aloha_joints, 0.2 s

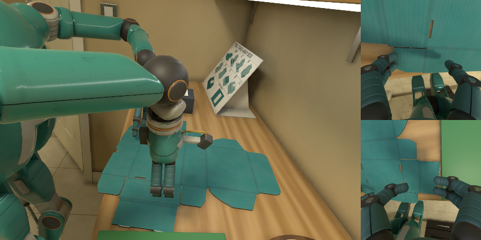R joints 91 71 -78 94 -74 72 -49, 513 -235 124, 8 24 -97, 0 -97 -24, 45, tips 0 -32 130, 12 31 131, -12 31 131. L joints 79 59 -74 115 -92 74 -19, 390 126 28, -4 -16 -99, 0 -99 16, 99, tips 0 60 146, 12 -56 147, -12 -58 146. Torso joints 478. Base. Camera 516 -632 466, 2 89 -46, 99 3 11
[1.385, 1.036, -1.296, 2.011, -1.602, 1.289, -0.324, 0.79, 0.000, 0.060, 0.146, 0.012, -0.056, 0.147, -0.012, -0.058, 0.146, 1.589, 1.246, -1.366, 1.645, -1.294, 1.251, -0.853, 0.36, 0.000, -0.032, 0.130, 0.012, 0.031, 0.131, -0.012, 0.031, 0.131, 0.478, 0.000, 0.000, 0.000]

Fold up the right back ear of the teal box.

[1.435, 0.995, -1.286, 1.980, -1.606, 1.324, -0.300, 0.78, 0.000, 0.060, 0.146, 0.012, -0.054, 0.147, -0.012, -0.058, 0.146, 1.541, 1.113, -1.375, 1.489, -1.298, 1.216, -0.895, 0.36, 0.000, -0.032, 0.129, 0.012, 0.031, 0.131, -0.012, 0.031, 0.131, 0.478, 0.000, 0.000, 0.000]
